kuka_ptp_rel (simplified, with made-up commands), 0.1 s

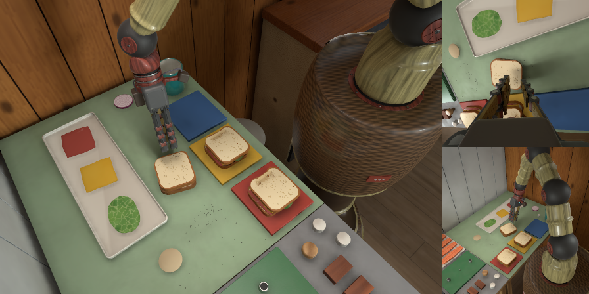R joints 90 31 26 89 21 42 -38, 97 -572 97, 24 10 -97, -90 -36 -26, 26. Torso joints 294. Base. Camera 616 -441 759, -59 2 -80, 3 100 0

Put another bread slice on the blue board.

PTP_REL {A1 -0.02, A2 0.08, A3 -0.02, A4 -0.10, A5 -0.01, A6 0.04, A7 0.04}
